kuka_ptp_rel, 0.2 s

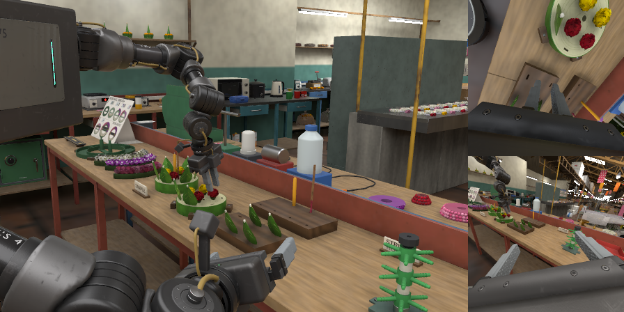R joints 64 38 -93 60 4 61 -135, 644 -182 1122, 11 99 -7, 93 -8 35, 110. L joints 81 69 -113 123 -74 -36 122, 361 495 1003, 13 29 -95, 36 88 32, 22. Torso joints 931. Camera 771 -731 1397, -26 94 -23, 96 27 1

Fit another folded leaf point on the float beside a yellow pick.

R: PTP_REL {A1 -0.06, A2 -0.51, A3 0.07, A4 -1.04, A5 -0.06, A6 0.52, A7 0.10}
L: PTP_REL {A1 -0.32, A2 -6.23, A3 1.79, A4 -6.01, A5 0.39, A6 0.76, A7 -5.44}
